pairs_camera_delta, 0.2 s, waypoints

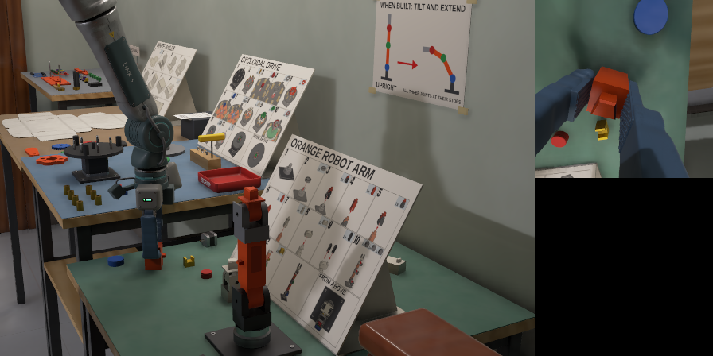R -236 146 1428, -1 96 28, -3 -28 96, 32. Base. Camera 567, 0 -96 -27

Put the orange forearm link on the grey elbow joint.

position x=+0 y=+0 z=+0 rotation rx=-0.1 ry=-0.1 rz=+0.0 grip=-31 | base forward=+0 left=+0 turn_left=+0.0
